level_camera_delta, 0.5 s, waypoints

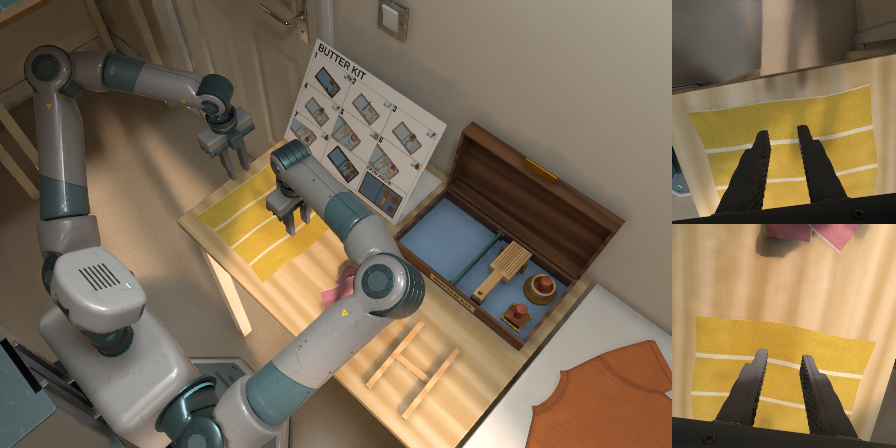R -114 1162 706, -3 100 4, -72 0 -69, 36. L -272 1163 871, 4 100 -4, 72 0 69, 31. Base. Camera 1259, -2 85 52, 100 2 0

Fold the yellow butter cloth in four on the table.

R496585493500499501495 L493584492500499500500 B500500500
